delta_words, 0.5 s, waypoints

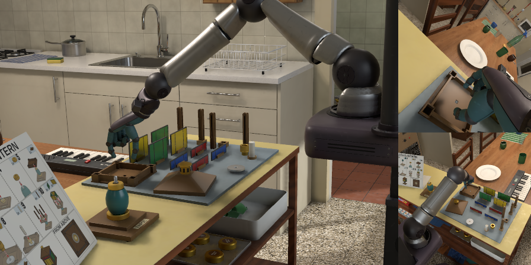R -239 514 1708, 0 100 0, -96 0 29, 31, tips 15 15 124, 15 79 126, 7 43 74, -10 40 66, -22 39 60. Base. Camera 1460, -1 26 97, 100 3 0

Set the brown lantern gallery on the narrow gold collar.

R left 2 down 24 away 23 cw 6 close 1t500500500i500501500m500500500r500500500l500500500 B500500500
